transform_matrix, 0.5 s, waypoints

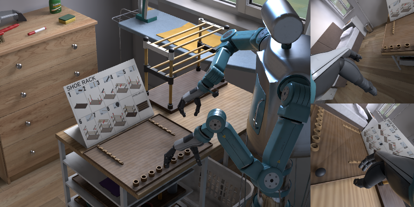R 381 -229 104, 0 0 -100, 100 -1 0, 38, tips 15 21 125, 24 73 125, 7 73 125. L 444 310 234, 0 0 -100, -100 0 0, 96, tips 15 12 123, 21 -106 124, 4 -106 125. Base. Camera 556 1741 1362, -1 -85 -52, -100 1 0
right matrix: 0.011 1.000 -0.003 0.381 1.000 -0.011 0.000 -0.229 0.000 -0.003 -1.000 0.104; gripper: 0.038; thumb: 0.015 0.021 0.125; index: 0.024 0.073 0.125; middle: 0.007 0.073 0.125
left matrix: 0.000 -1.000 0.000 0.444 -1.000 0.000 0.001 0.310 -0.001 0.000 -1.000 0.234; gripper: 0.096; thumb: 0.015 0.012 0.123; index: 0.021 -0.106 0.124; middle: 0.004 -0.106 0.125
base: 0.000 0.000 0.000

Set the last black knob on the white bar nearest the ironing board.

right matrix: 0.103 0.995 -0.003 0.342 0.995 -0.103 0.001 -0.136 0.001 -0.003 -1.000 0.068; thumb: 0.015 0.020 0.125; middle: 0.006 0.073 0.125
left matrix: 0.000 -1.000 0.000 0.443 -1.000 0.000 0.000 0.311 0.000 0.000 -1.000 0.234
